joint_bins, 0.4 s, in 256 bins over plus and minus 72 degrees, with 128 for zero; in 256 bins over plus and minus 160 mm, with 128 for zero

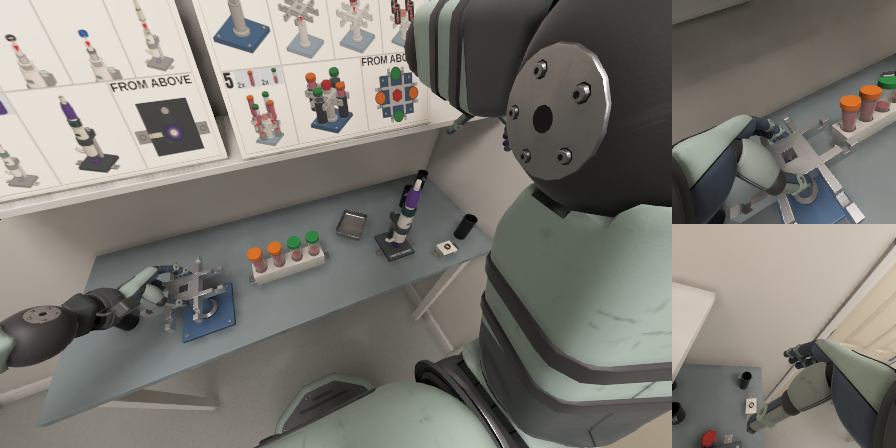R joints 169 -14 -21 101 46 -55 73, 403 -422 381, 34 -22 -92, -57 -82 -1, 81, tips 13 -10 103, 18 89 104, 3 90 105, -11 90 102. L joints 132 79 53 134 44 8 -26, 434 202 134, 0 -52 -86, -100 0 0, 53, tips 13 -7 105, 19 -72 105, 5 -72 105, -8 -36 47. Torso joints 640. Base. Head -21 50. Camera 126 -26 589, 60 -23 -76, -36 -93 0

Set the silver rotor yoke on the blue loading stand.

128 128 128 128 128 128 128 255 128 128 128 128 128 128 128 128 128 128 128 128 123 128 125 127 122 132 123 124 126 144 132 129 120 129 128 120 130 128 127 128 128 128 128 128 128 128
